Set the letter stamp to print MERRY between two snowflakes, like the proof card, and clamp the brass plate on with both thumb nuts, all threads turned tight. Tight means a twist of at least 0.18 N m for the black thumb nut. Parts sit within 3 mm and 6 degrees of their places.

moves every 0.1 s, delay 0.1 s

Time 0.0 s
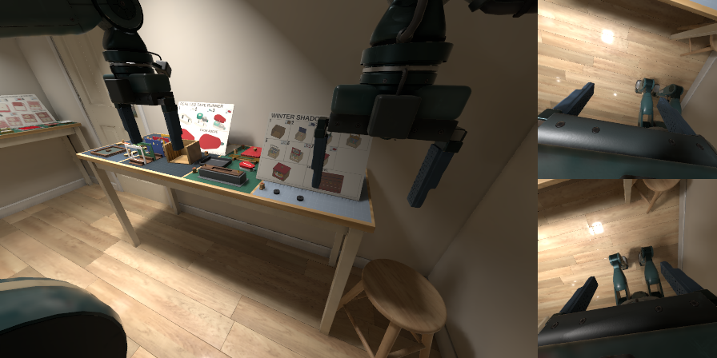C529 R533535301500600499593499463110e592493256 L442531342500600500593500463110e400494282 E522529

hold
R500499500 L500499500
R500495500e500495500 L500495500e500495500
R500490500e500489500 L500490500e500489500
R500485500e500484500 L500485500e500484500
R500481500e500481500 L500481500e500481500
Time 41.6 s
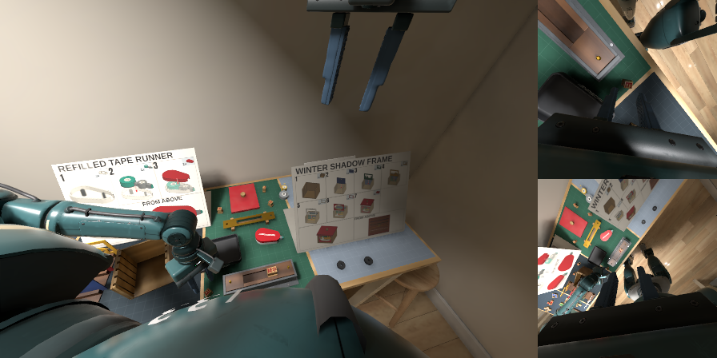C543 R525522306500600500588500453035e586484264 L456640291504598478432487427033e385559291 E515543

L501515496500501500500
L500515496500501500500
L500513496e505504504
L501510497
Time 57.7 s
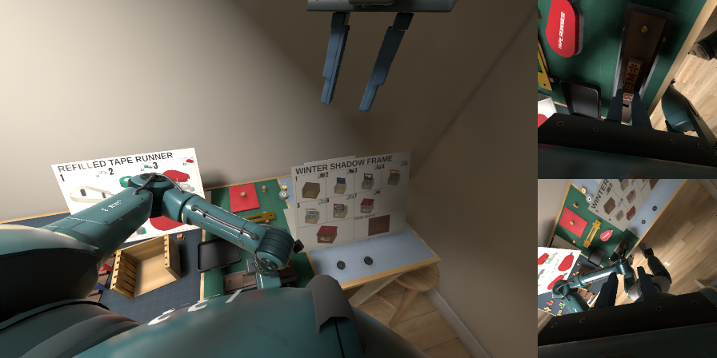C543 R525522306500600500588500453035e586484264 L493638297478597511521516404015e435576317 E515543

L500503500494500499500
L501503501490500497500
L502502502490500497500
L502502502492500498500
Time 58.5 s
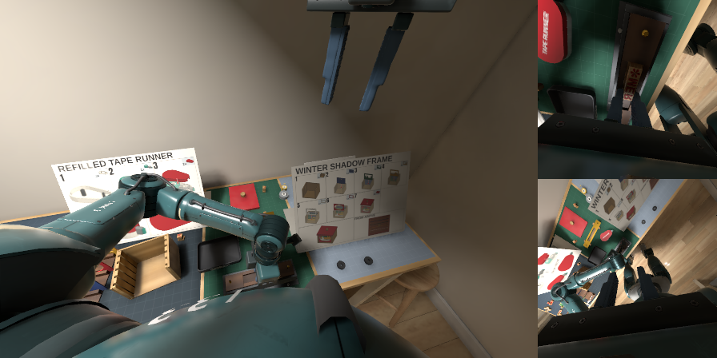C543 R525522306500600500588500453035e586484264 L494640297482598496521500402015e431575316 E515543

hold
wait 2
L500502500500500500511
hold
hold
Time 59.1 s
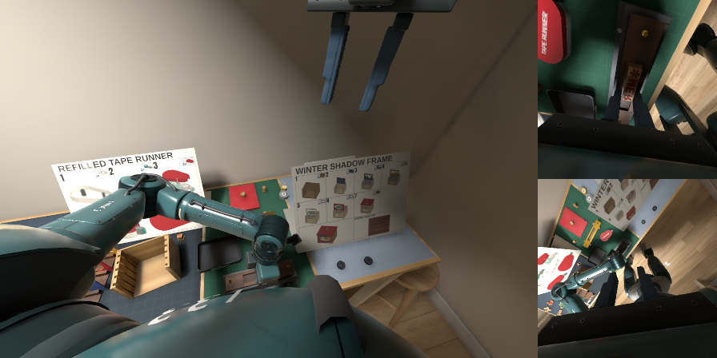C543 R525522306500600500588500453035e586484264 L494640297482598496521500402021e431576316 E515543

hold
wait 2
L498485503500497500500
L495471508500492501505
L486471525500484503500
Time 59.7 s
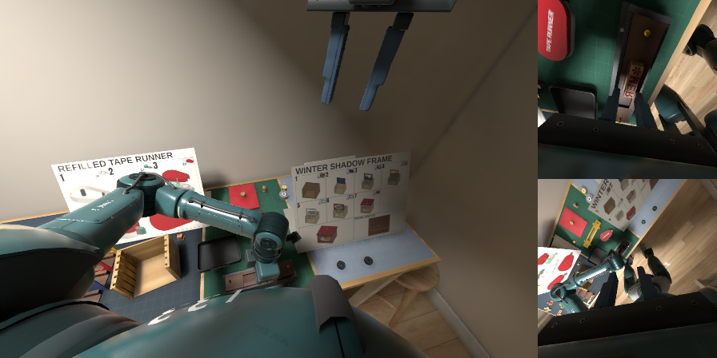C543 R525522306500600500588500453035e586484264 L493636298482598496524500403026e431575316 E515543

L477479542499476504507
L471489552499471505500e474482499
L470497553500471506500e479485498
L470503554501471507500
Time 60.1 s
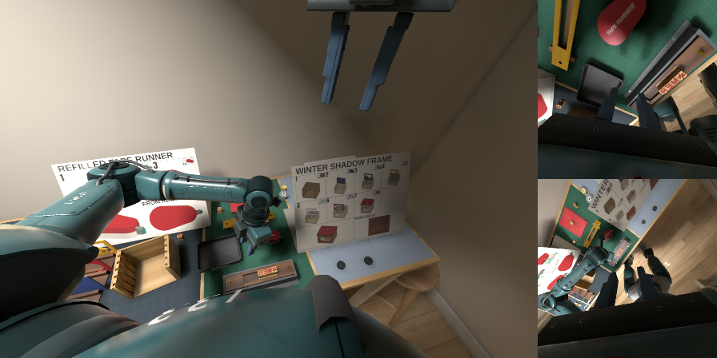C543 R525522306500600500588500453035e586484264 L483628315479597488557502418033e422567317 E515543

L470507553501471507500
L470509553501471508500
L470509553501472508500
L470509553502473509500
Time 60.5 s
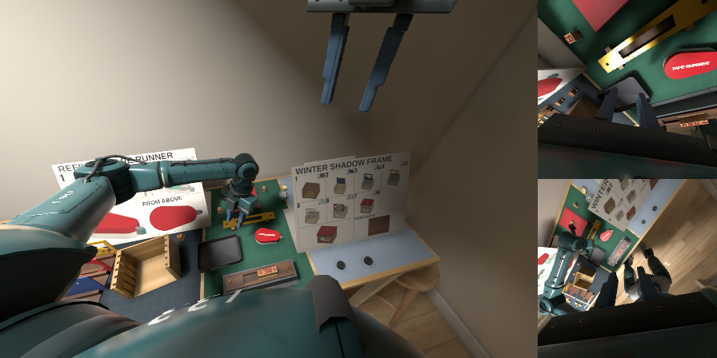C543 R525522306500600500588500453035e586484264 L471631338476595478585510449033e418565316 E515543

L470509551502473510500
L472510547502475510500
L476511541503478509500
L483513529503484507500
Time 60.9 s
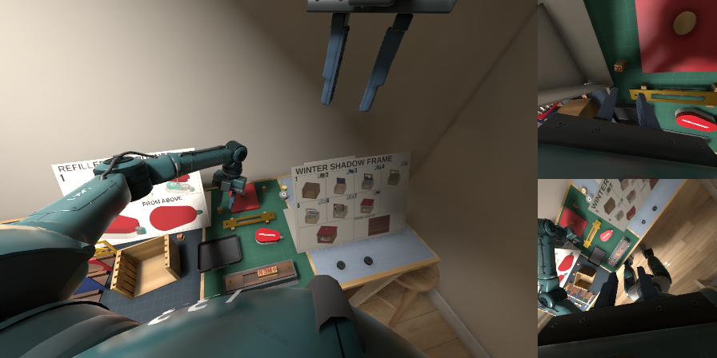C543 R525522306500600500588500453035e586484264 L460635357474592471596521480033e426565319 E515543

L490514517502489505500
L496510507501495503500
hold
L500501500
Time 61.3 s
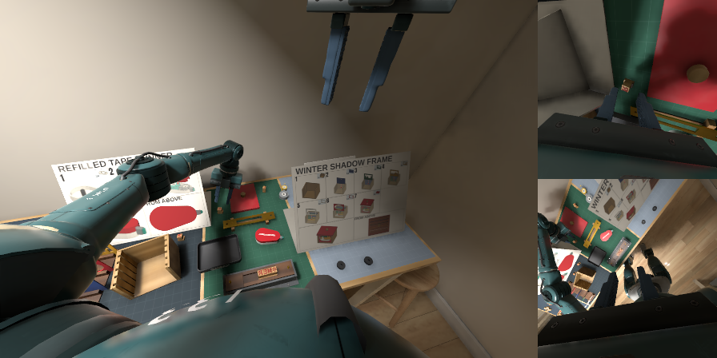C543 R525522306500600500588500453035e586484264 L455639365473590467596528499033e435567321 E515543

hold
hold
hold
L499504499500501500500
L497508499500503500500
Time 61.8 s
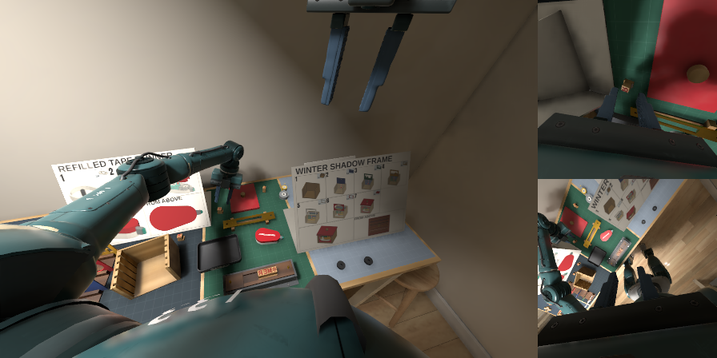C543 R525522306500600500588500453035e586484264 L455640365472591468596529498033e435567321 E515543

L495512498500503501500
L494514497500503500500
L494514496
L495513496
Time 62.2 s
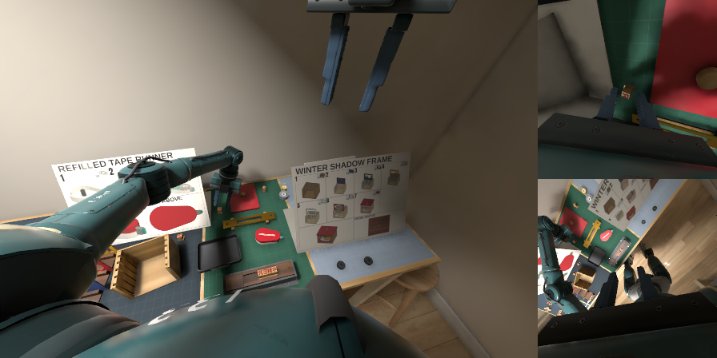C543 R525522306500600500588500453035e586484264 L453645364471590469596529494033e434569320 E515543

L497510497
L498506498
L499503499
hold
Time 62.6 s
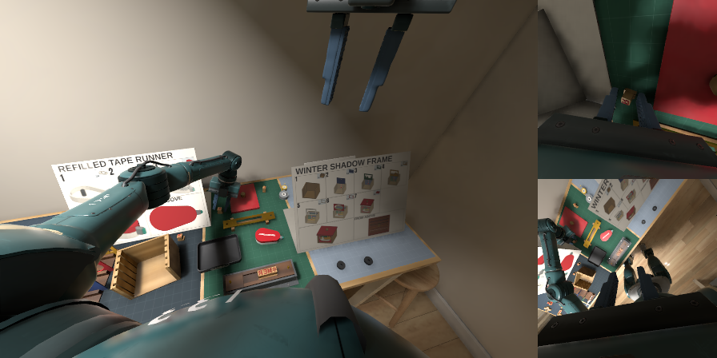C543 R525522306500600500588500453035e586484264 L451649363471590469596529494033e434571319 E515543

hold
L500500500500500500475
hold
hold
hold
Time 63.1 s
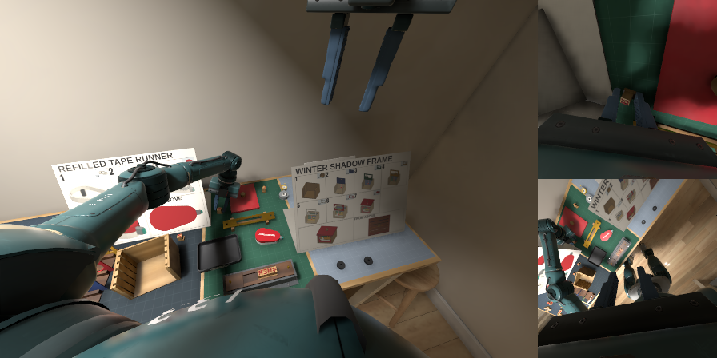C543 R525522306500600500588500453035e586484264 L451649363471591469596529494025e434571319 E515543

hold
hold
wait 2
L500491500e494493502
L501481500e489488503
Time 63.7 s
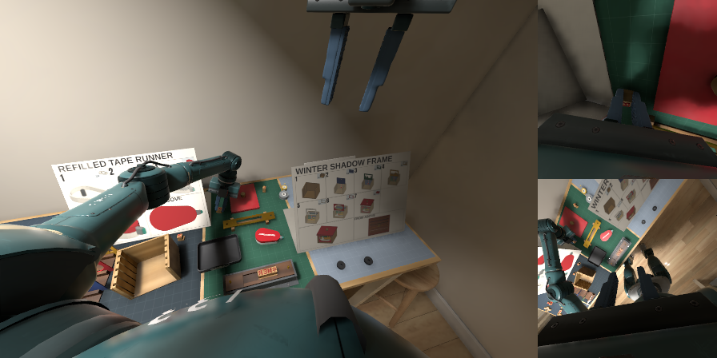C543 R525522306500600500588500453035e586484264 L451649363471591469596529494015e434571319 E515543

L501471500
L505467498502498500500
L518466493509488498500
L532469485517477495500
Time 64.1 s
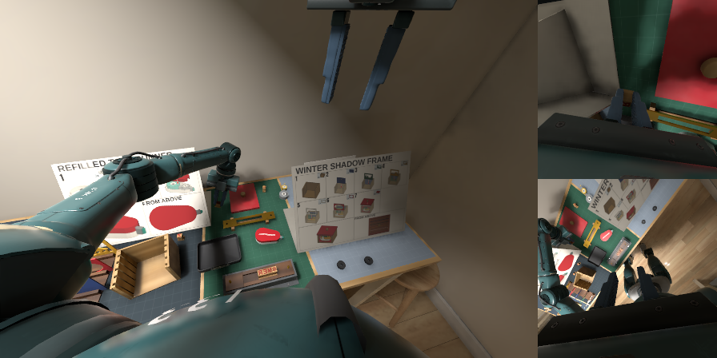C543 R525522306500600500588500453035e586484264 L452638363471591470596529495015e428565320 E515543

L542472476520470492500
L546477471520467490500e472497488
L544482470517469489500e480499490
L540486472513474489500
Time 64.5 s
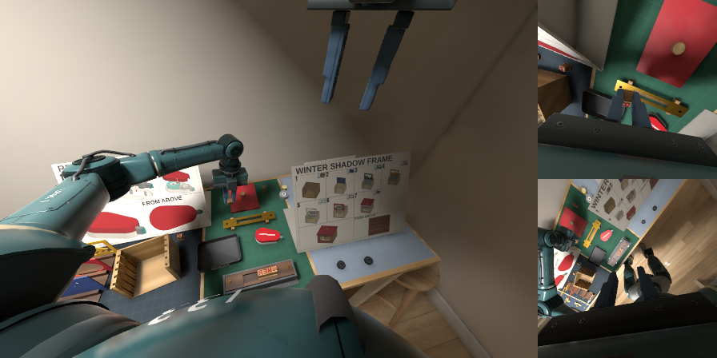C543 R525522306500600500589500453035e586484264 L468626354488599489591515539015e415563316 E515543

L530489478507484493500
L520492485
L511496493
L504499498500500500500
